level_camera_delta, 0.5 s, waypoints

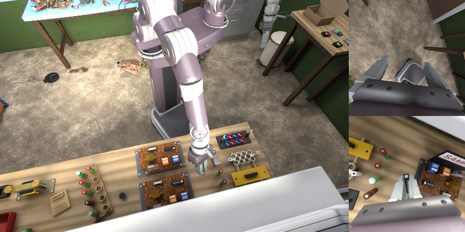R 108 743 180, 11 89 -44, -74 -22 -64, 14. L 547 680 933, 13 95 -27, -45 -18 -87, 94. Base. Camera 852, -1 86 51, 100 1 0

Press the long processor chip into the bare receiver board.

R426501569510432508486 L500500500500500500500 B500500500
